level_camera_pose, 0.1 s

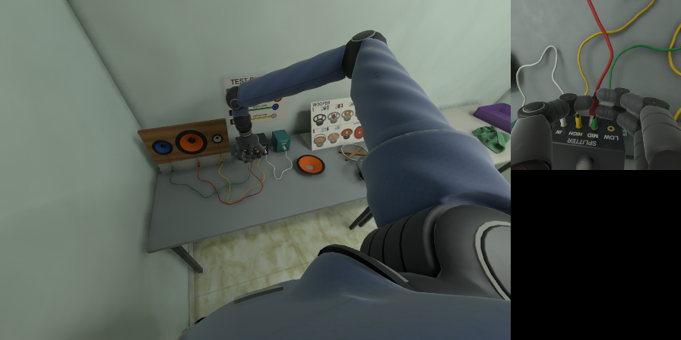R -19 670 685, 15 99 6, -98 16 -14, 3, tips 0 -16 158, 15 10 158, -15 10 161. Base. Head -25 48. Camera 771, 0 74 67, 100 0 0
R495667421515599506402516486003t500500500i500500500m500500500 B500500500 E500500

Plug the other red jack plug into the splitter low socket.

R491672424522597513407525474000t500519488i500487492m500482490 E501500
